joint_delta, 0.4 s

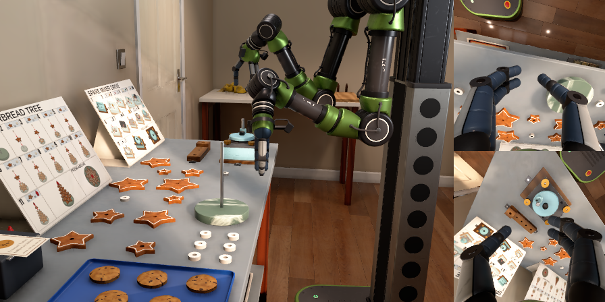R joints -24 11 137 -50 -112 -141, 466 -156 1122, 19 -7 -98, -66 73 -18, 59, tips 0 -39 146, 12 38 146, -12 38 147. L joints 6 -6 123 -42 -107 -113, 404 325 942, 0 0 -100, 1 100 0, 27, tips 0 22 146, 12 -21 146, -12 -21 146. Torso joints 678. Base. Camera 445 1555 1302, 4 -97 -25, -100 -5 1

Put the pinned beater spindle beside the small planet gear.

done
